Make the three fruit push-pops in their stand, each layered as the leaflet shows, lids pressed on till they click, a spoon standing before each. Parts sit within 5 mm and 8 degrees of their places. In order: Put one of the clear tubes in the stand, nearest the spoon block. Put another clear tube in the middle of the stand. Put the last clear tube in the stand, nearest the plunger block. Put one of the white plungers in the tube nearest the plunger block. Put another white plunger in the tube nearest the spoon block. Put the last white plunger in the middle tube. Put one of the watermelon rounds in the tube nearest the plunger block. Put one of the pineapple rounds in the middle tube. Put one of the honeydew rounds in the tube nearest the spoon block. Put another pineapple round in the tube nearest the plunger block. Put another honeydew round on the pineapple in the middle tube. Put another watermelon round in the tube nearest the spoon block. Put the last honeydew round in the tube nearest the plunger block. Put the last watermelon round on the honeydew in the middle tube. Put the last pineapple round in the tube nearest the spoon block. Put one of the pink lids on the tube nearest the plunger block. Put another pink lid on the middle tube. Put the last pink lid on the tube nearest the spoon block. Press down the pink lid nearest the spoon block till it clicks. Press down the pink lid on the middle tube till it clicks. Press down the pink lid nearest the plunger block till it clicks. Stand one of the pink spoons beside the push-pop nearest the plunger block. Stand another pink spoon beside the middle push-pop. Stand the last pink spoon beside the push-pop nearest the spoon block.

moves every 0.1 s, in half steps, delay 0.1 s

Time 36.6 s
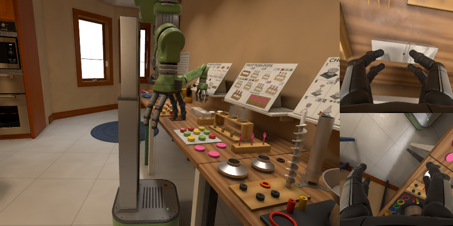C515 R499546406500600500565500576126t518426647i518574647m482574647r482426647e495506479 L569570655500600499460501592055t519535647i518465646m482464646r482536646e506531617

L466504606503484501500
L465506604503484501500
L465504604503482498500
L465504604507480496500
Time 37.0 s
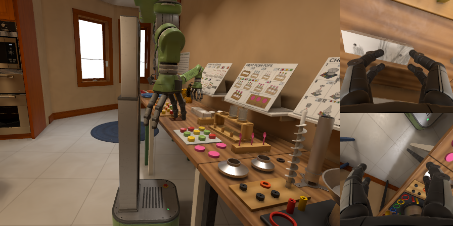C515 R499546406500600500565500576126t518426647i518574647m482574647r482426647e495506479 L562572678500600499449501586055t519535647i518465646m482464646r482536646e508529626

L463502605509482496500
L463502605509482496500
L465502604508482495500
L466502603508482495500
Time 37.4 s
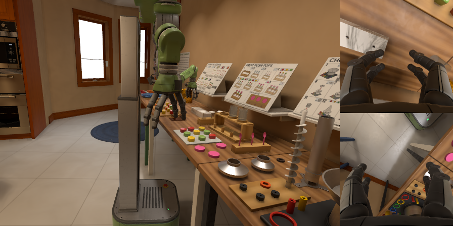C515 R499546406500600500565500576126t518426647i518574647m482574647r482426647e495506479 L554573701503600504438499578055t519535647i518465646m482464646r482536646e508527636

L466502603508482495500
L465502601509482496500
L468502597509480496500
L472504592508480495500
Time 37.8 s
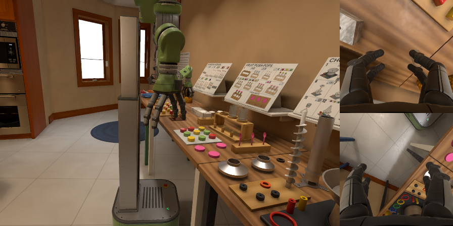C515 R499546406500600500565500576126t518426647i518574647m482574647r482426647e495506479 L547574723505599510427497569055t519535647i518465646m482464646r482536646e508523648

L478510581507488496500
L484516567
L490518551
L496516538
